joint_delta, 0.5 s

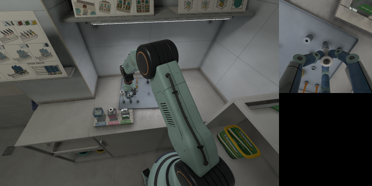R joints -6 43 87 0 46 -60, 556 59 916, -1 0 -100, 41 91 0, 15, tips 0 -13 146, 14 8 146, -16 9 146. Torso joints 312. Base. Camera 42 181 1561, 61 -24 -76, -37 -93 0

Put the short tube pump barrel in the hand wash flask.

R488425528499545488485t500507496i490495495m509495495 B500500500
